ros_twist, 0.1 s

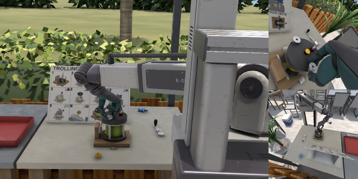R 448 448 137, 0 0 -100, 52 -85 0, 21, tips 8 29 121, 24 64 123, 6 66 122, -8 28 67, -17 30 58. Base. Camera -757 324 621, 96 2 -29, 3 -100 3

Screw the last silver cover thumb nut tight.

twist: {linear: {x: -0.001, y: 0.006, z: 0.003}, angular: {x: 0.01, y: 0.00, z: 2.04}}
gripper: {position: 0.029}
thumb: {thumb_x: 0.014, thumb_y: -0.039, thumb_z: 0.002}
index: {index_x: -0.001, index_y: 0.028, index_z: -0.004}
middle: {middle_x: -0.001, middle_y: 0.031, middle_z: -0.001}
ring: {ring_x: 0.000, ring_y: 0.001, ring_z: 0.018}
little: {little_x: -0.003, little_y: 0.007, little_z: 0.024}
cmd_vel: {linear: {x: 0.000, y: 0.000}, angular: {z: 0.00}}
